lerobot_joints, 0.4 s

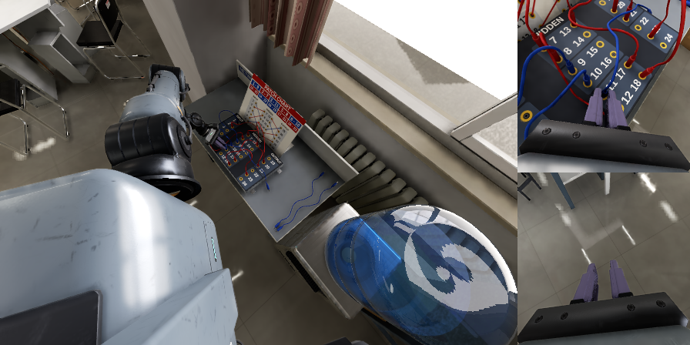R joints -2 3 -116 73 -36 -48 145, -278 34 820, -51 5 -86, -1 100 7, 24. L joints 1 72 -109 57 58 28 -103, 118 591 877, 51 -39 -77, -61 -79 0, 11. Torso joints 637. Base. Head 74 69. Camera 175 54 1744, 10 35 -93, 96 -27 0
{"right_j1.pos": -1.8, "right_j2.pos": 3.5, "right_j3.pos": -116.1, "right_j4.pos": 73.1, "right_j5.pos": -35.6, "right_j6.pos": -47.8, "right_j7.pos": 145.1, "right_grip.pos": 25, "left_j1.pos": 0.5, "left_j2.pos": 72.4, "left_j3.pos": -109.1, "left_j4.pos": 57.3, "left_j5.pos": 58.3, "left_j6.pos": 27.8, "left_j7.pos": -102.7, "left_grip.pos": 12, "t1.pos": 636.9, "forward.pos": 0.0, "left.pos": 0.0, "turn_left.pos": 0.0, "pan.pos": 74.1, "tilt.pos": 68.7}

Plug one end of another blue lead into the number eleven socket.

{"right_j1.pos": -1.7, "right_j2.pos": 3.9, "right_j3.pos": -116.1, "right_j4.pos": 73.6, "right_j5.pos": -35.7, "right_j6.pos": -48.0, "right_j7.pos": 145.3, "right_grip.pos": 25, "left_j1.pos": 6.6, "left_j2.pos": 74.8, "left_j3.pos": -112.1, "left_j4.pos": 64.2, "left_j5.pos": 48.8, "left_j6.pos": 24.8, "left_j7.pos": -108.6, "left_grip.pos": 1, "t1.pos": 636.0, "forward.pos": 0.2, "left.pos": 0.3, "turn_left.pos": 0.0, "pan.pos": 74.1, "tilt.pos": 68.7}
